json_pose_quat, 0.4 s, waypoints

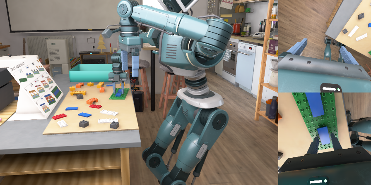R 284 -346 40, 0 0 -100, -91 42 0, 40. L 402 272 303, 1 -1 -100, 0 -100 1, 110. Base. Camera 671 1127 487, -32 -90 -29, -94 34 -2
{"right": {"position": [0.284, -0.346, 0.040], "rotation": [0.002, -0.537, 0.844, 0.001], "gripper": 0.040}, "left": {"position": [0.402, 0.272, 0.303], "rotation": [0.004, 1.000, 0.000, 0.003], "gripper": 0.110}, "base": [0.000, 0.000, 0.000]}

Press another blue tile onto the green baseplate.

{"right": {"gripper": 0.012}, "left": {"position": [0.401, 0.272, 0.303]}}
